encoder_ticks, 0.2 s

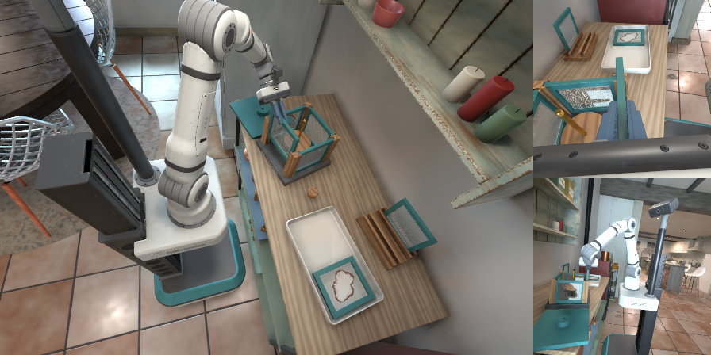R joints -49 22 111 -43 87 -38, 422 187 251, 21 -79 -57, -97 -26 0, 11. Torso joints 530. Base. Camera 124 -370 880, 24 46 -86, 96 -27 13
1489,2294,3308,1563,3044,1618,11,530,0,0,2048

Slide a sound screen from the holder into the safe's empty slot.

1490,2332,3328,1561,3000,1657,0,530,0,0,2048
